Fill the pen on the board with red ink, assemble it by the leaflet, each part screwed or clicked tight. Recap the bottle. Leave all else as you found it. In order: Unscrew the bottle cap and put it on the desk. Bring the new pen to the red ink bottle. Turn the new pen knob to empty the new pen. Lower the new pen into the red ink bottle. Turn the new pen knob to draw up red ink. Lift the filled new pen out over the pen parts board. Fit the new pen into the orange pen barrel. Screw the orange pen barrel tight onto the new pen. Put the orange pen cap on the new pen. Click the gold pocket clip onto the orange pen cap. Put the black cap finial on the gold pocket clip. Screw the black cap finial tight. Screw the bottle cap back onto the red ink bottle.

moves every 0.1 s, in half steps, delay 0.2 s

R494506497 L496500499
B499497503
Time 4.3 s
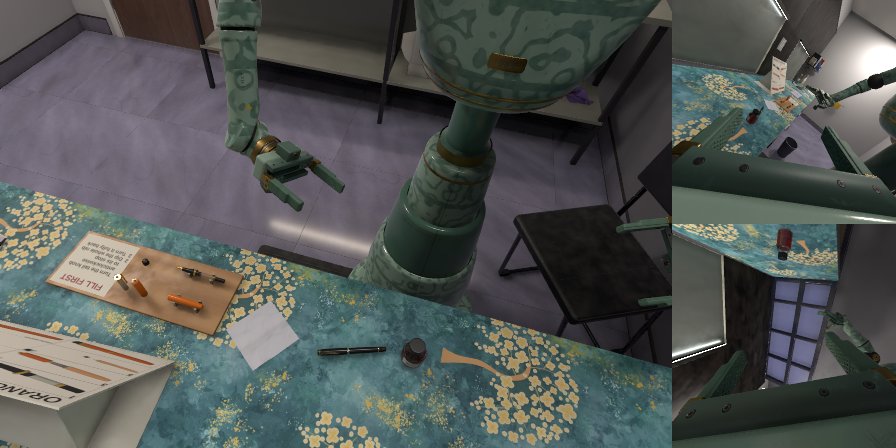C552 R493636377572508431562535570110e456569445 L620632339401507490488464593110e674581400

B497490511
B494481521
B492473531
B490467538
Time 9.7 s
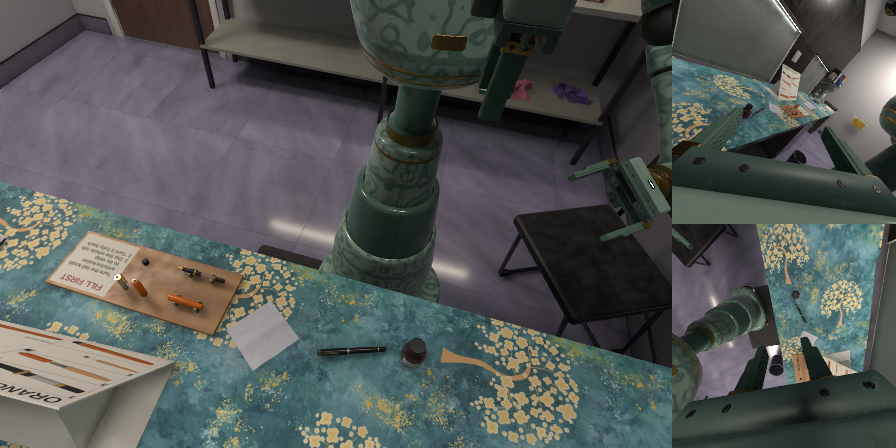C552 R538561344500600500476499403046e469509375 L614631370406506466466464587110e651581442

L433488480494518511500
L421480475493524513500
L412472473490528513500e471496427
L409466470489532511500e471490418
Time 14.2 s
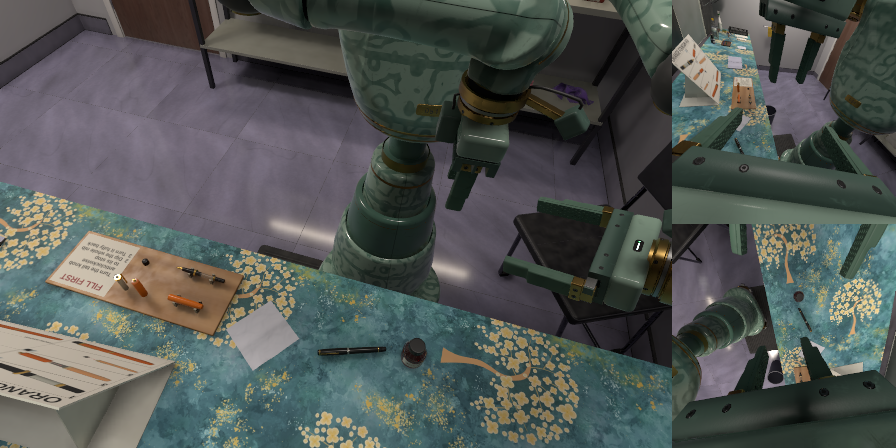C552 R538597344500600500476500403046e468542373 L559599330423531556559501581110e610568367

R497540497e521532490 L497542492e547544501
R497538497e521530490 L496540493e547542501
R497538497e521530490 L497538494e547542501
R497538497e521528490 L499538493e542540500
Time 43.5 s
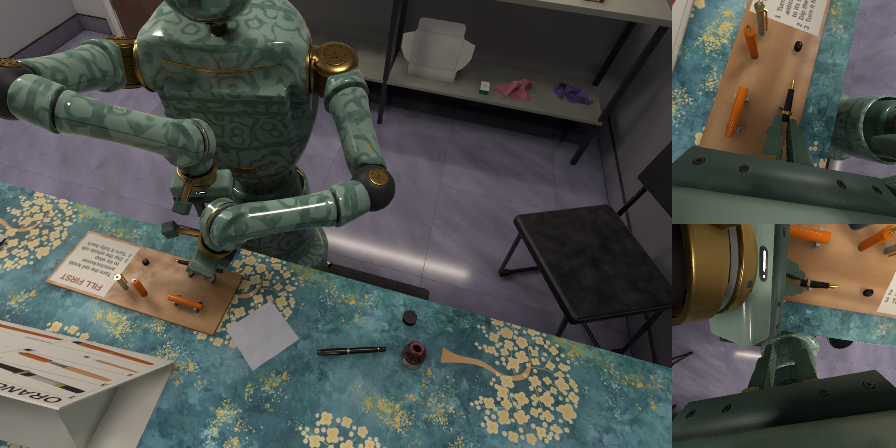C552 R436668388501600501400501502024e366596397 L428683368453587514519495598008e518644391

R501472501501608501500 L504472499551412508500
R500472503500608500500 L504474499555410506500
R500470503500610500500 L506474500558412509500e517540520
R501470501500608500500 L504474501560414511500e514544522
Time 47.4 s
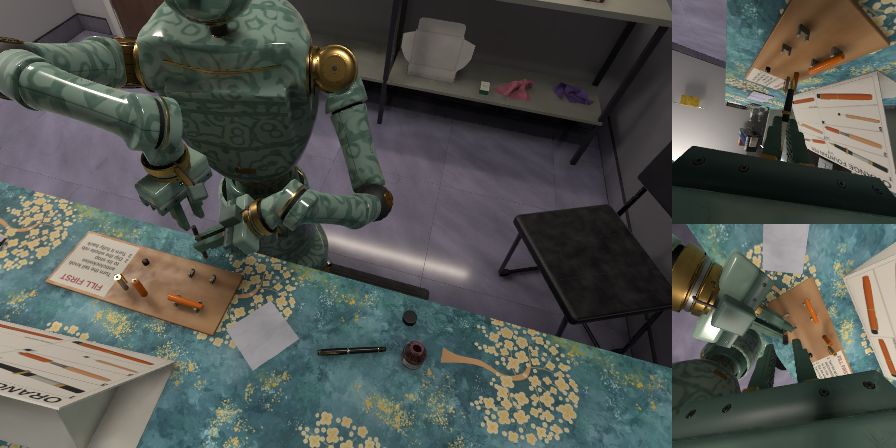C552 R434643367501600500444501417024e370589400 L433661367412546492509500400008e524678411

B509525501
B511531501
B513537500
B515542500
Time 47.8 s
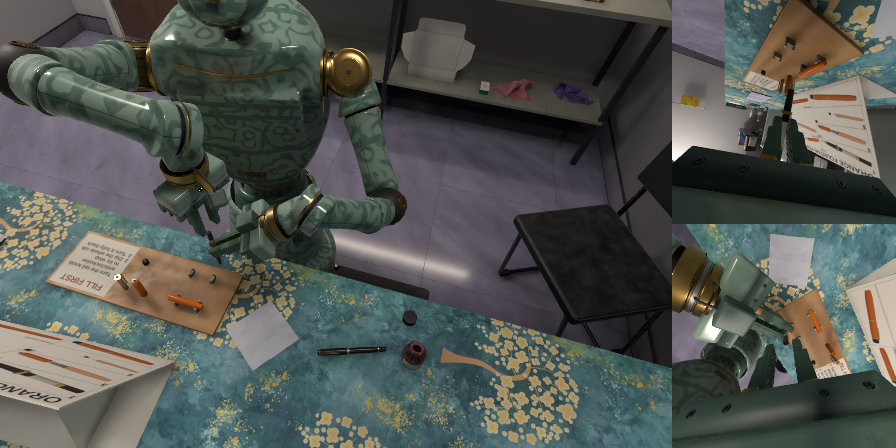C552 R444643364501600500444501417024e378589397 L443661363412546492509500400008e531678408

B517546501
B518551501
B519553501
B520555501
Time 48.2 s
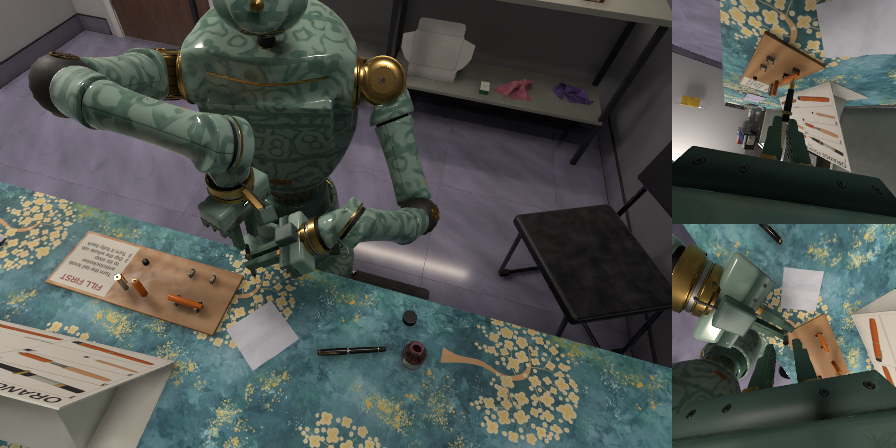C552 R463643356501600500445501417024e396588390 L462661355412546492509500400008e549678401

B520556501
B521558501
B521558501
B521557501
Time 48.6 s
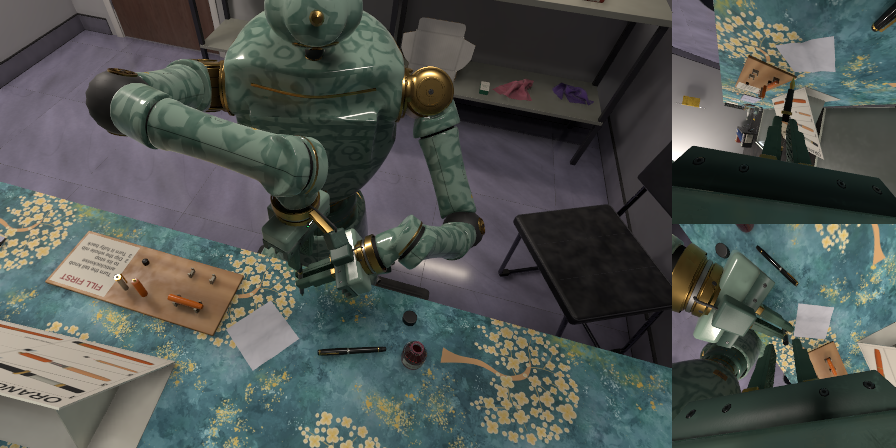C552 R488643346501600501445501417024e420588380 L487661346412546491510500400008e574678392

B519555502
B519556500
B518549500
B517545500
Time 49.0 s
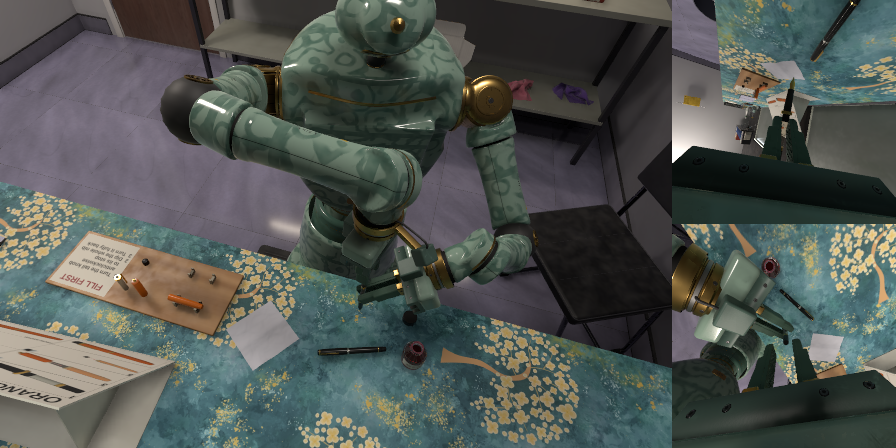C552 R515642338500600500445500416024e444589370 L514660337412546491510499401008e598678382

B515540501
B513535501
B510529501
B508523501
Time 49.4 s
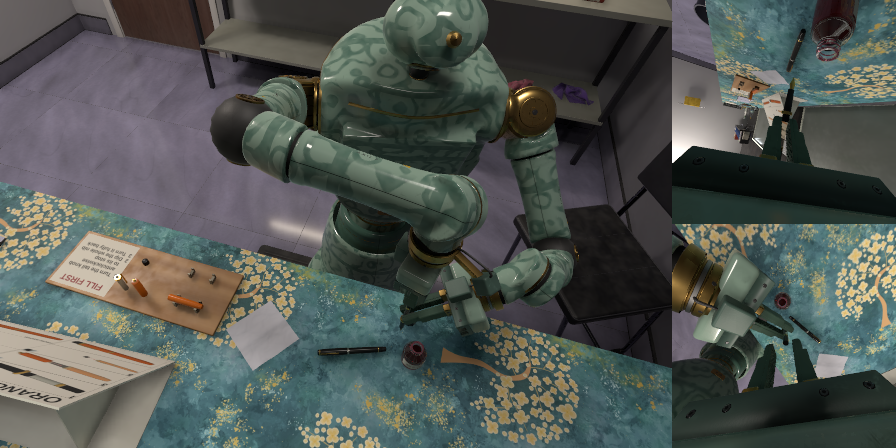C552 R533643329501600500445501416024e463589362 L532660329412546491510499401008e617678373

B506517500
B504510500
B502504500
hold
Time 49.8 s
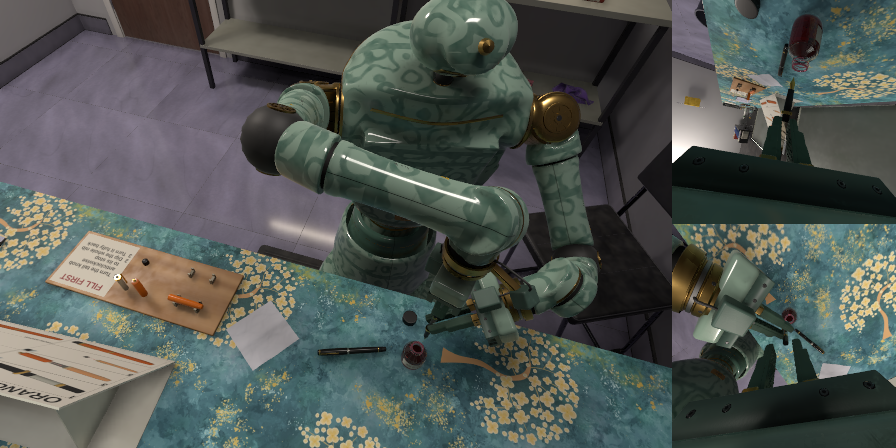C552 R543643326501600500445501416024e474589357 L542660325412546491510499401008e628678369

hold
hold
hold
R490508496 L491506497
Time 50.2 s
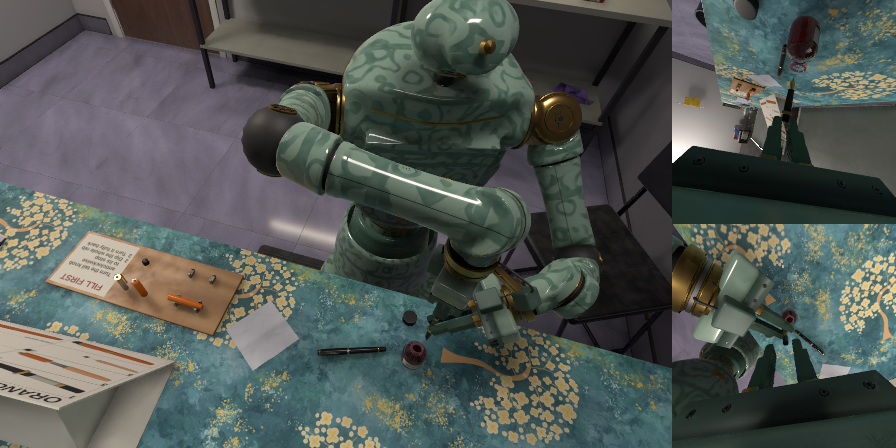C552 R543643325501600500445501416024e475589357 L542660325412546491510499401008e629678369

R483510495 L486508494
R482512493 L484510493
R484512493 L486510494
R489510494 L490506496499500499500
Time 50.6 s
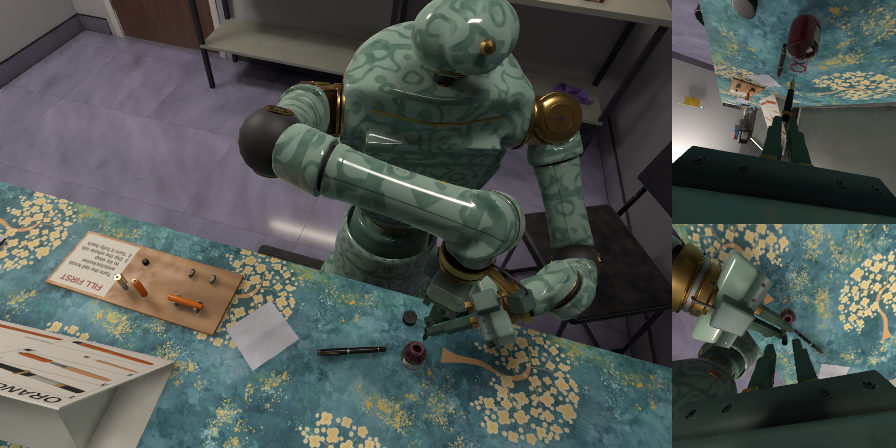C552 R541644325501600500445501416024e474590357 L540661325412546491510499401008e628678369

hold
hold
hold
hold
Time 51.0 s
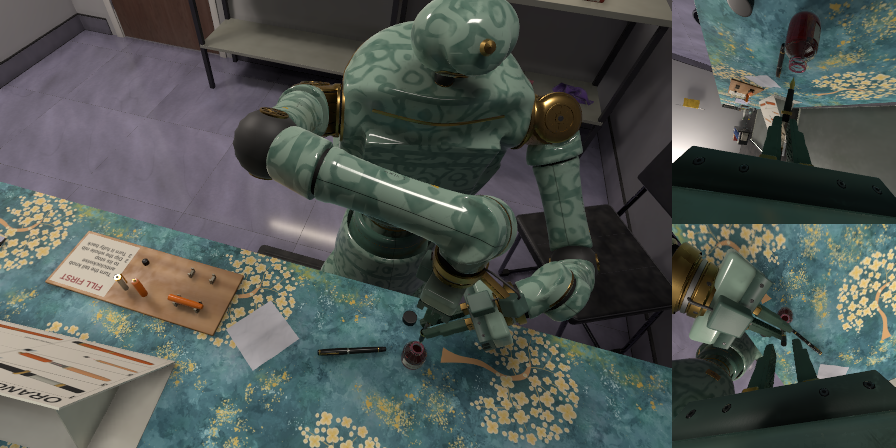C552 R539645324501600500445501416024e472590357 L539662324412547490510499401008e627678368

L497504497
R497504494 L496506496
R496506493 L494508494
hold
R497504497
hold
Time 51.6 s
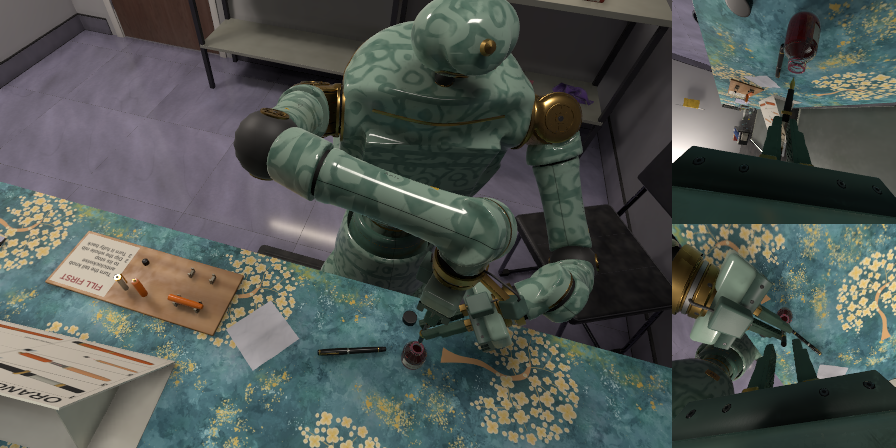C552 R539646324501600500445501416024e472591357 L538662324412547490510499401008e627678368

hold
R499506499
R499508499 L499500499503500500500
R497512500
R497518500
R496524499 L497502497
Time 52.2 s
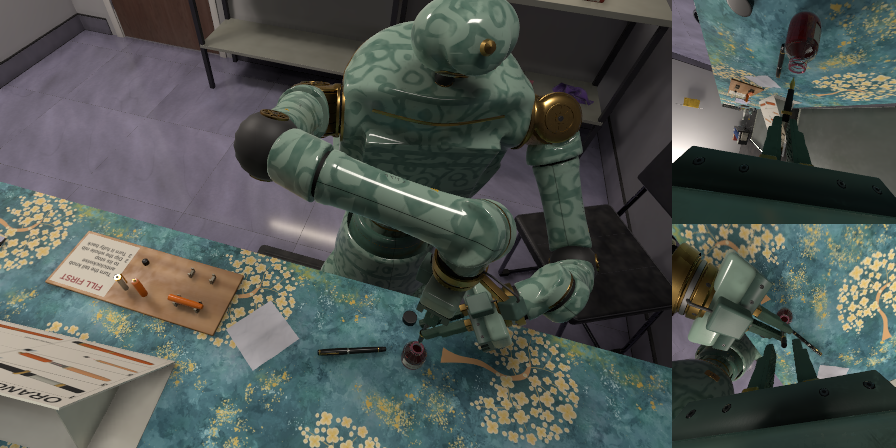C552 R539646324501600500445501416024e472591357 L539662324412547491510500401008e627678368

R497526497
R499520499
R499514499
hold
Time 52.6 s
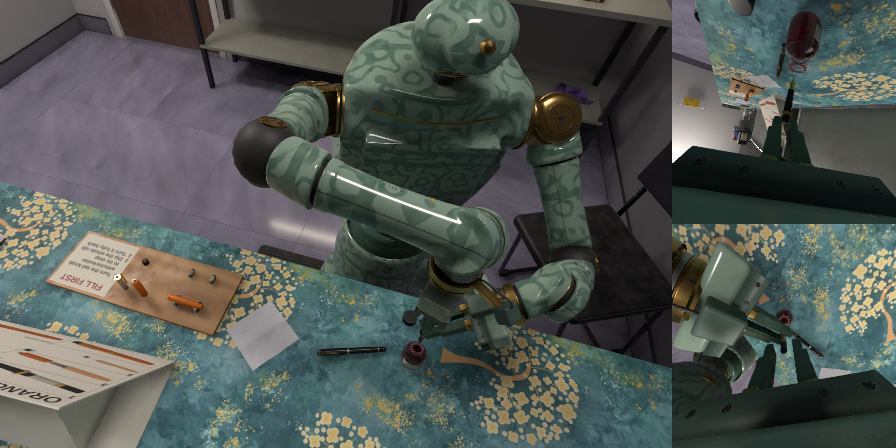C552 R539651324501600500445501416024e471593356 L539662324412547491510500401008e627678368

hold
R497504497501500499483
hold
hold
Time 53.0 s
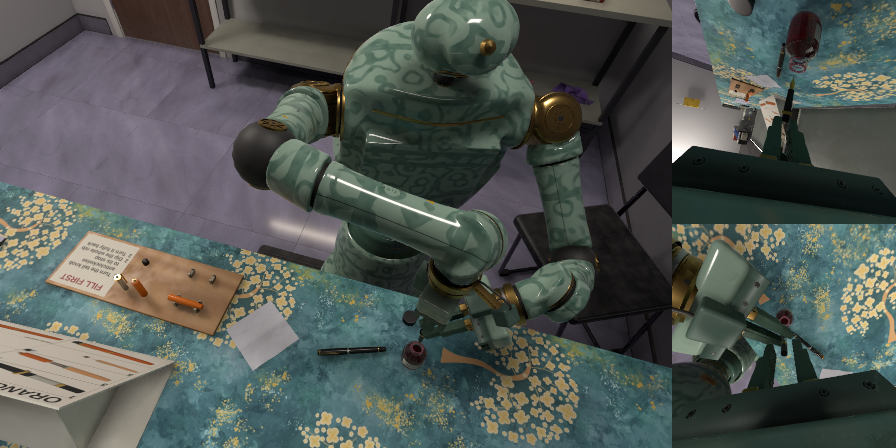C552 R539652324501600500445501416024e471594355 L539662324412547491510500401008e627678368

R499502499
hold
R499502499499500499497
hold
R497502497500500500500
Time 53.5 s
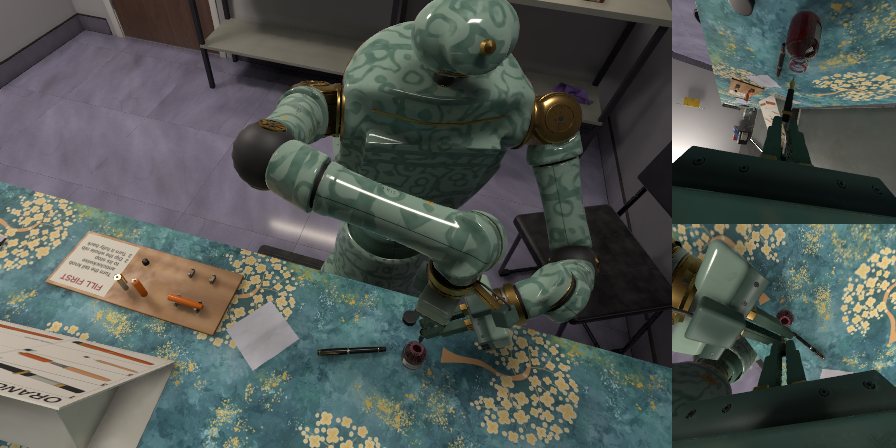C552 R539652324501600501445501416007e471594355 L539662324412547491510500401008e627678368

hold
R497502497500492500500
R497502497500454500500
R499502499500414500500
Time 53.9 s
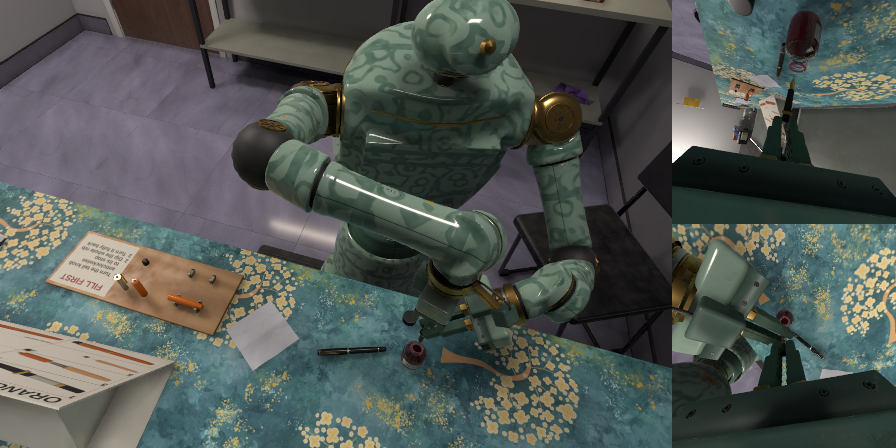C552 R539652324501600500446501416007e471594355 L539662324412547491510500401008e627678368

R499502499500396500500
R500502497500390500500
R499502496500392500500
R497502497499392499500
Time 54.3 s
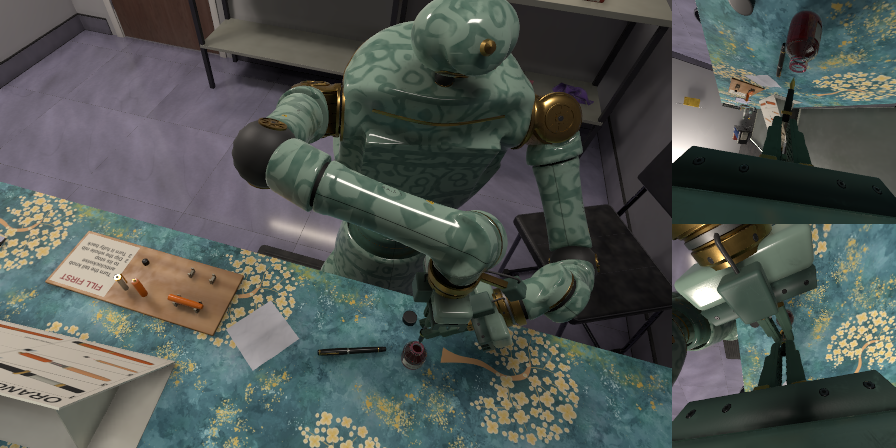C552 R539652324501600501508501400007e471594355 L539662324412547491510500401008e627678368

R497502497499392499500
R497502497500392500500
R500502497500392500500
R500502497500392500500
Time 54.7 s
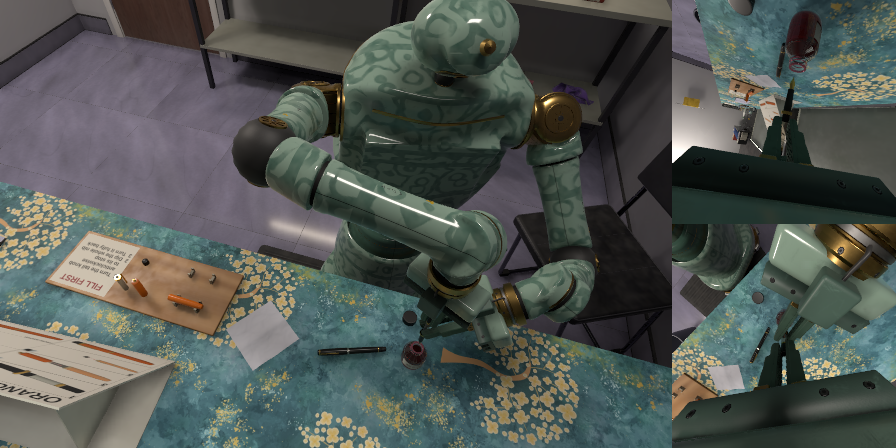C552 R539652324501600501579499438007e471593356 L539662324412547491510500401008e627678368

R497502497500392500500
R497502497499392499500
R497502497499392499500
R500502497500392500500
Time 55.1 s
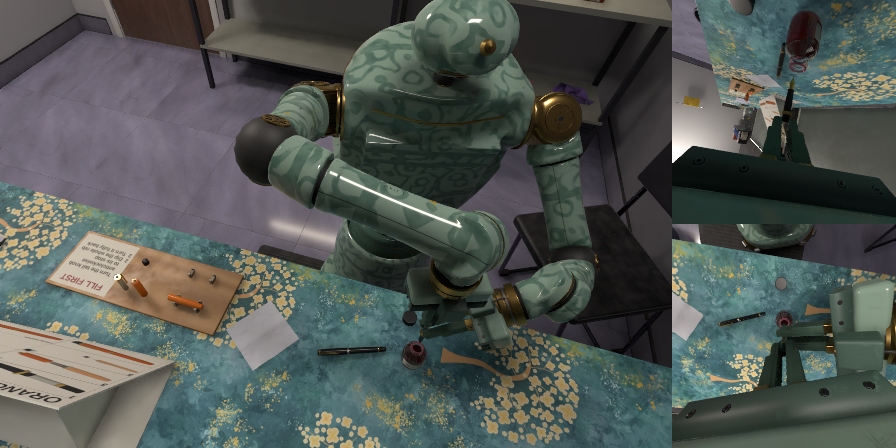C552 R539652324501600501599499516007e472593356 L539662324412546491510500401008e627678368

R500502497500392500500
R500502497500392500500
R497502497499392499500
R497502497499392499500
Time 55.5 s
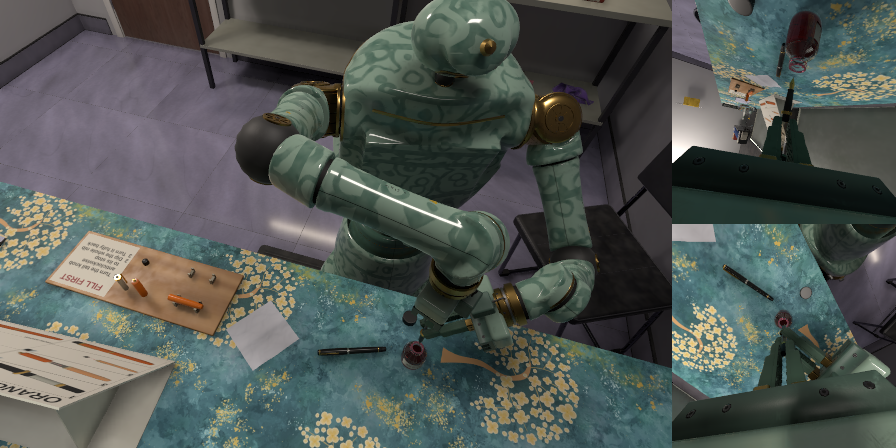C552 R539652324500600501555499584007e472592356 L539662324412546491510500401008e627678368

R497502497500392500500
R500502497500392500500
R500502497500392500500
R497502497499392499500
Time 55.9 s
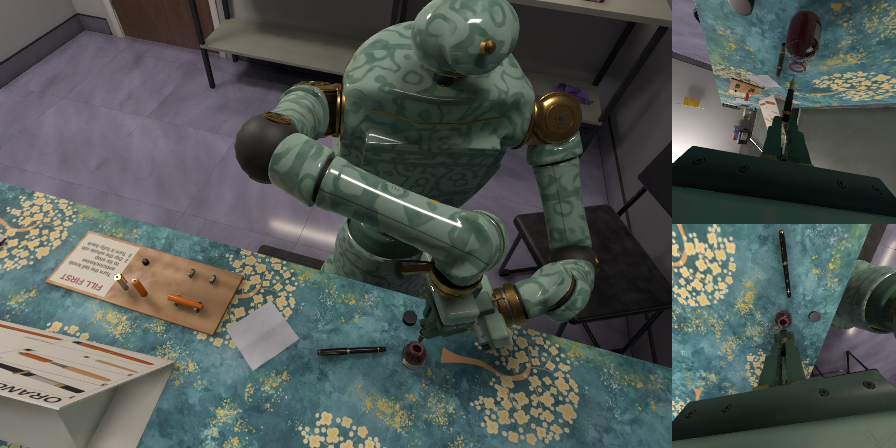C552 R539652324500600501475499597007e472592356 L539662324412547491510500401008e627678368

R497502497499392499500
R497502497500392500500
R499502499500392500500
R499502499500392500500
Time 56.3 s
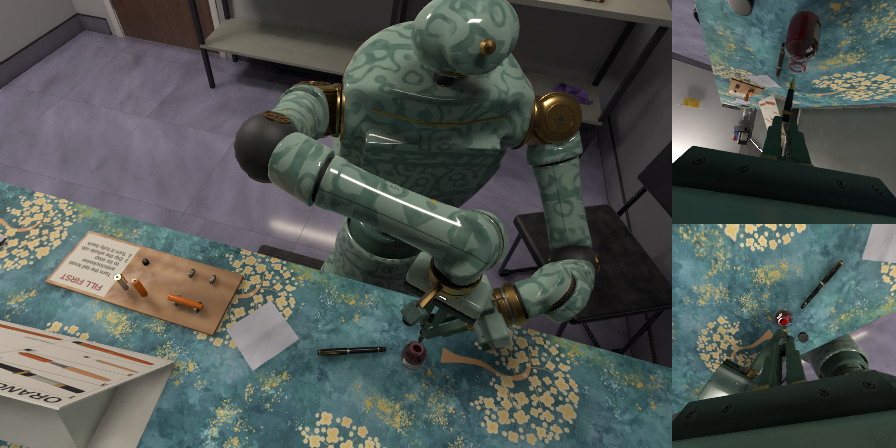C552 R539652324501600500412500547007e472592356 L539662324412547491510499401008e627678368

R497502497499392499500
R497502497499400499500
R497502497500438500500
R499502496500480500513
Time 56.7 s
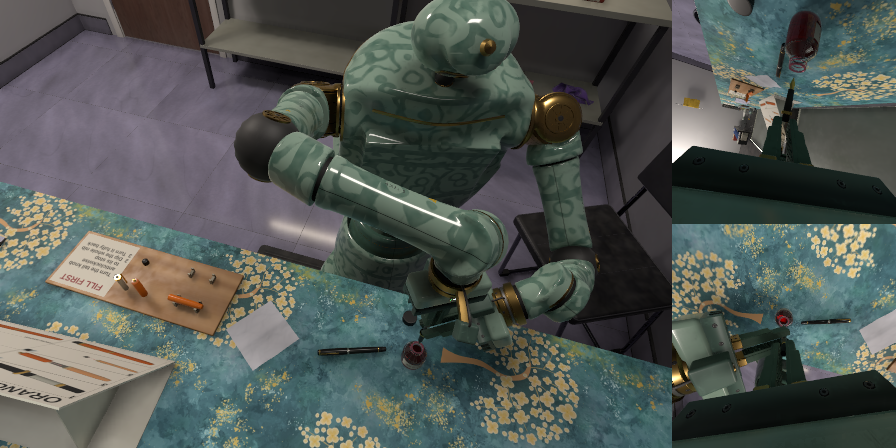C552 R539652324501600500405501468007e472591356 L539662324412547491510499401008e627678368

R499502496500500500500
R499502499500516500500
R499504499500552500500
R497504497500588500500
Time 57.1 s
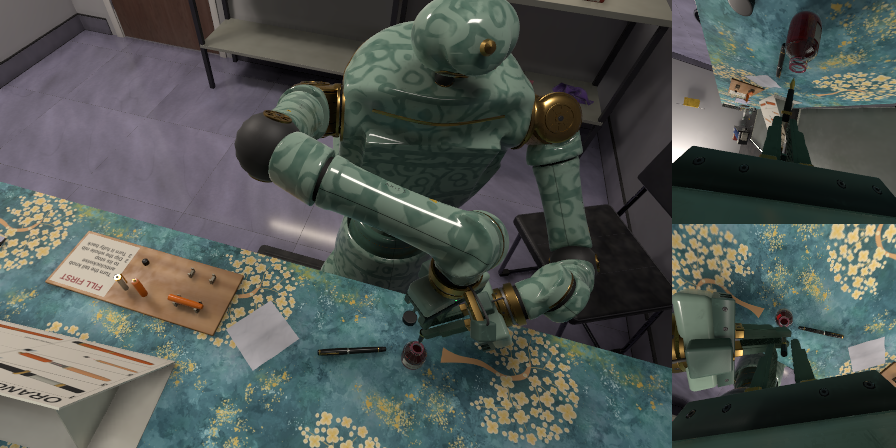C552 R539652324501600500412501453020e472591356 L539662324412547491510500401008e627678368

R497504497501606499500
R499502499500608497500
R499502499500608500500
R497504497500608500500
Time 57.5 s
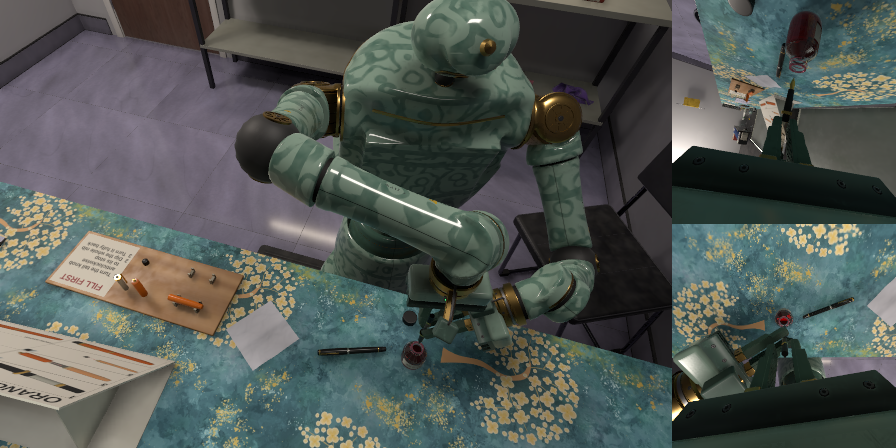C552 R539652324501600501402501518020e472592356 L539662324412547491510500401008e627678368

R497504497500608500500
R496502499500608500500e520488503
R499502499501606499500
R499504499501598499486
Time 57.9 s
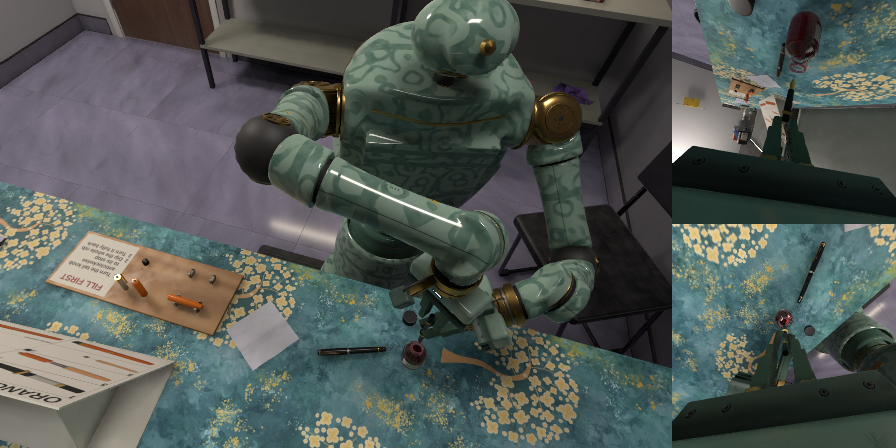C552 R539652324501600500447500585020e472592356 L539662324412547491510500401008e627678368

R497504497500558500500
R497502497500508500500
R497502497500452500500
R497502497500410500500
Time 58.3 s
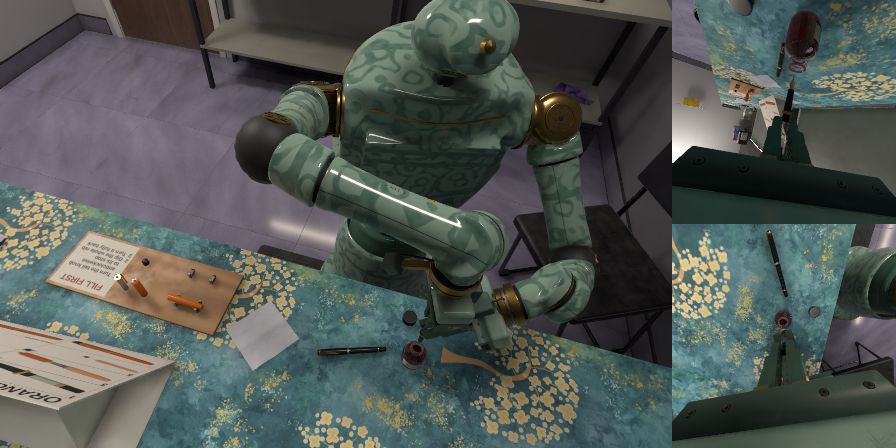C552 R539652324501600501500499600008e472592356 L539662324412547491510500401008e627678368

R497504497500394500500
R497502497499392499500
R497502497499392499500
R497502497500392500500
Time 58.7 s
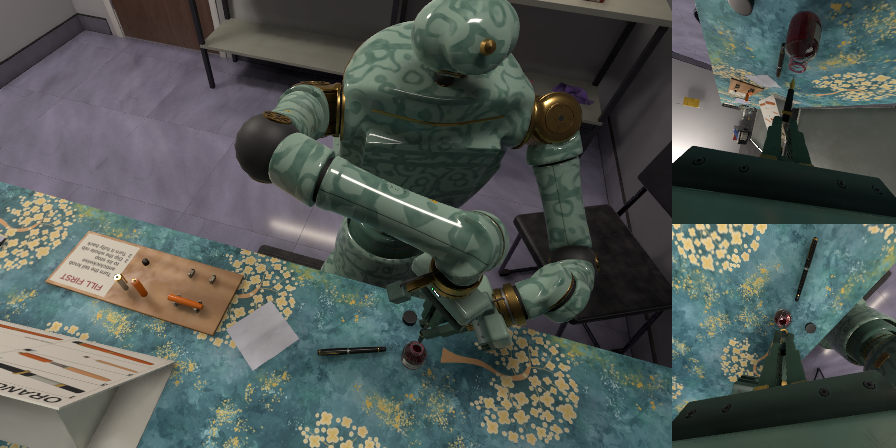C552 R539652324501600501438500579008e472592356 L539662324412547491510500401008e627678368

R499502496500392500500
R499502496499392499500
R497502497499392499500
R497502497497400500500
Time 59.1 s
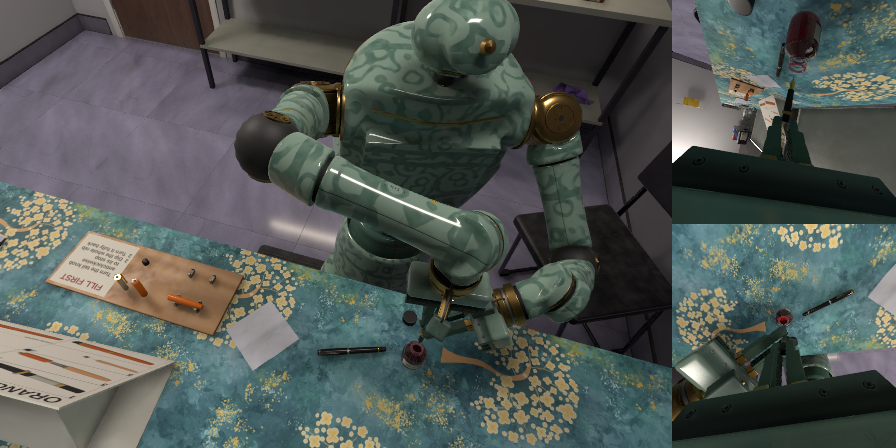C552 R539652324501600501400501508008e472591356 L539662324412547491510500401008e627678368

R499502496499438501500
R499502496500478500500
hold
hold
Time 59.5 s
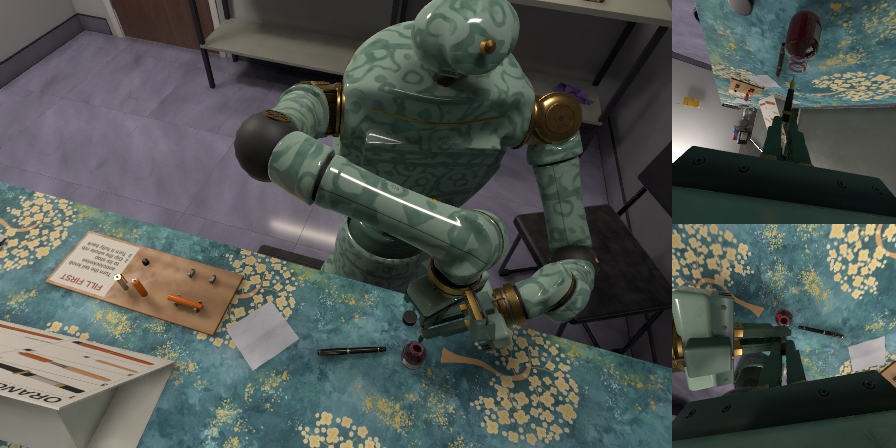C552 R539652324501600500413501451008e472591356 L539662324412547491510500401008e627678368

R500502497499506499512
R500502497499518499500
R500502497500552500500
R497504497500590500500
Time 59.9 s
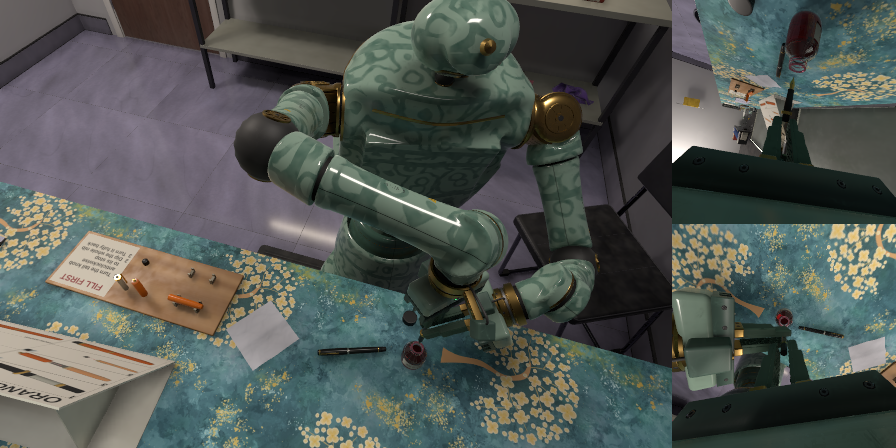C552 R539652324501600500412501453020e472591356 L539662324412547491510500401008e627678368

R497504497500606500500
R499504499501606499500
R500504497501610499500
R499502496500608500500
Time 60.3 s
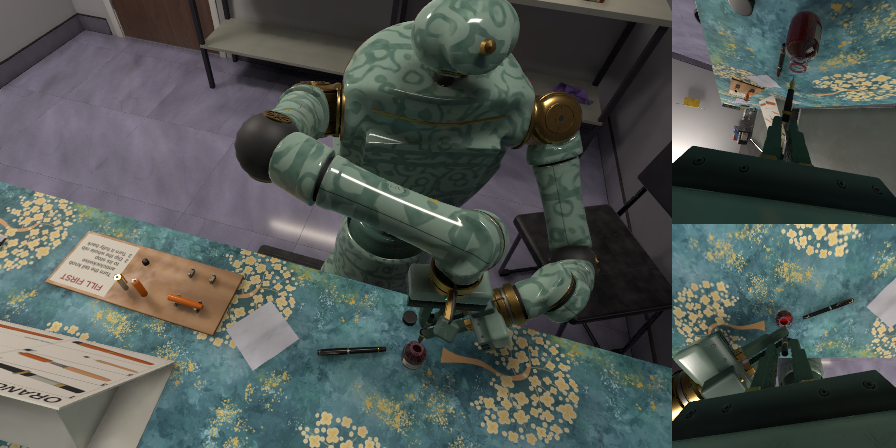C552 R539652324501600500402501518020e472591356 L539662324412547491510500401008e627678368

R497502497501608501500
R497502497500610500500
R497504497500608500500e521490501
R499504499500606500500
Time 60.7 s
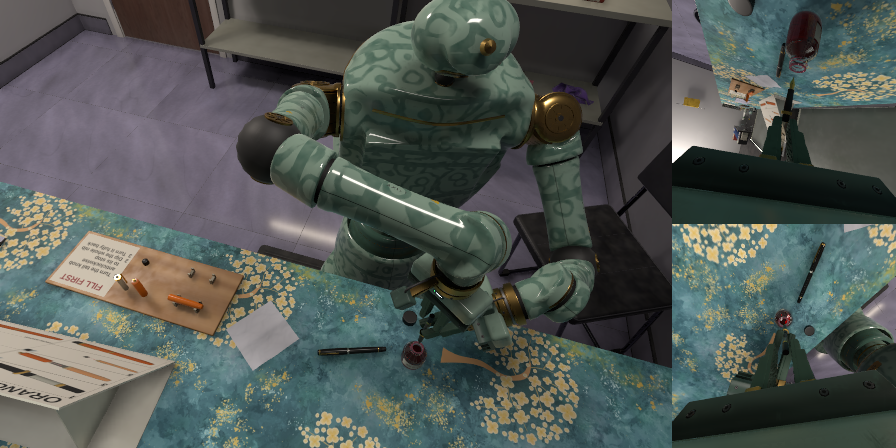C552 R540652324500600501447499585020e473592356 L539662324412547491510500401008e627678368

R499502499500608500500
R497504497500608500500
R496504496500608500500
R497504497500608500500
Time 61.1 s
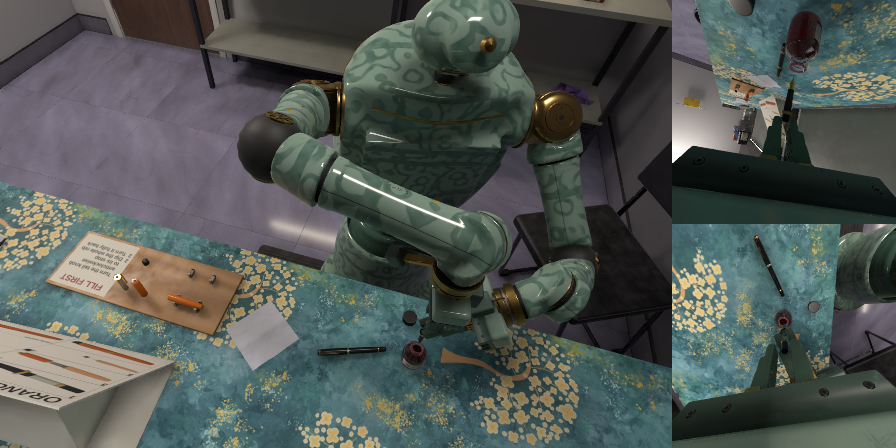C552 R540652324500600501527499596020e473592356 L539662324412547491510500401008e627677368

R497502497500608500500
R497502497500608500500
R497504497501608499500
R497504500501610499500
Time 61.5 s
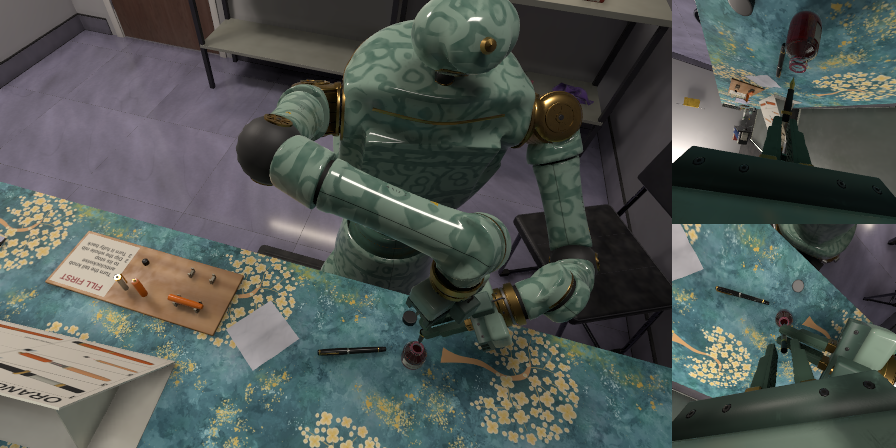C552 R539652323500600501589499546020e473592356 L539662324412547491510500401008e627677368

R496502499500608500500
R496502499501608501500e518486504
R499504499501608501500
R499504499500608500500
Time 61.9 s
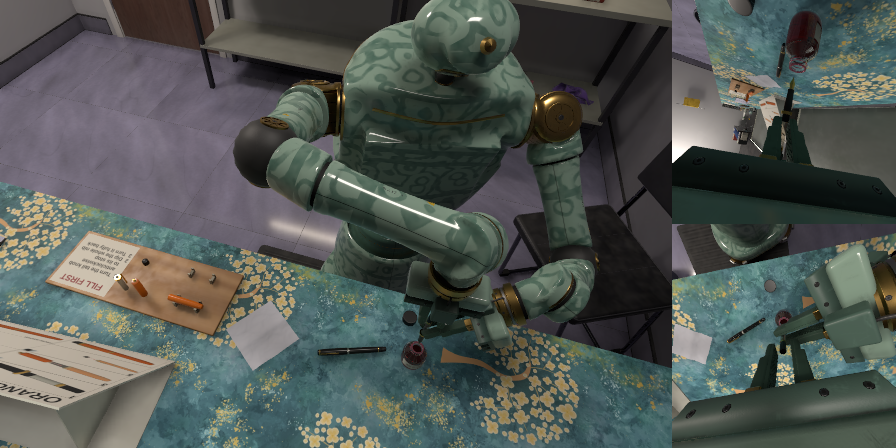C552 R539652323502600501594499465020e472593355 L539662324412547491510500401008e627677368

R497502500500608500500
R496502499501608499500
R499504499501608499500
R499504499501608501500
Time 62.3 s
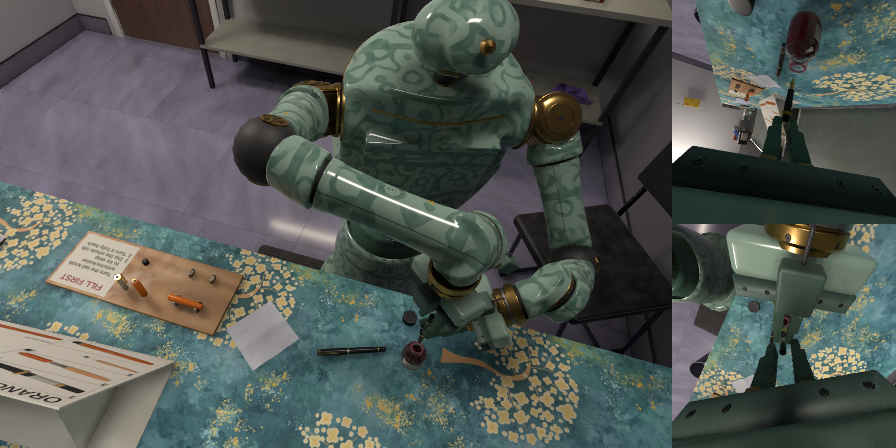C552 R539651324502600501538500407020e471593356 L539662324412547491510500401008e627678368

R499504499501608501500
R499502499500600500487
R497502497500558500500
R497504497500506500500
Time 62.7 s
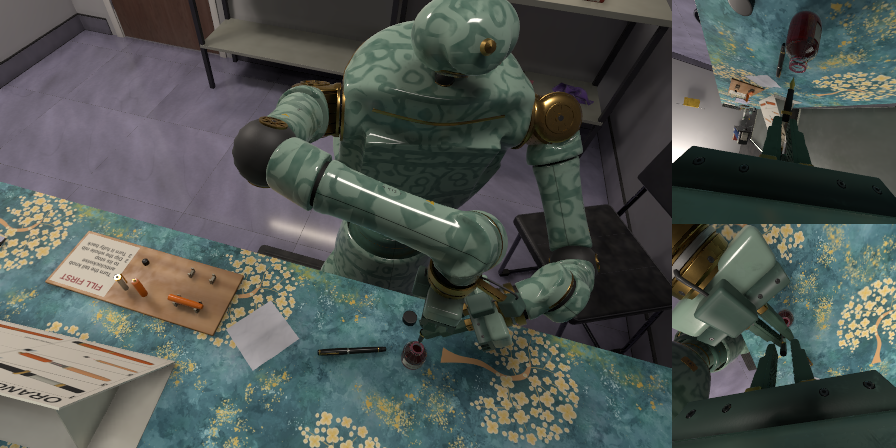C552 R539652324501600500458501409018e471593356 L539662324412547491510500401008e627678368

R497504497500452500500
R497502497500410500497
R497502497500394500500
R497502497500392500500
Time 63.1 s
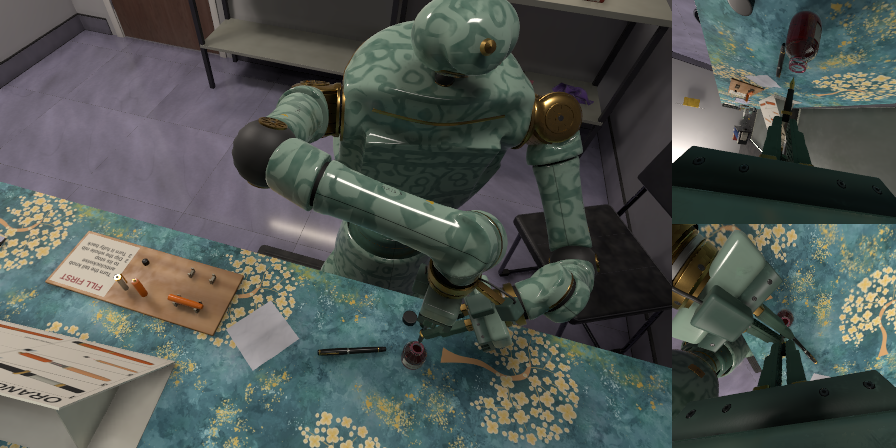C552 R539652324502600501467501406007e471594355 L539662324412547491510500401008e627678368

R497504494500390500500
R497504494499392499500
R497502494499392499500
R497502494500394500500
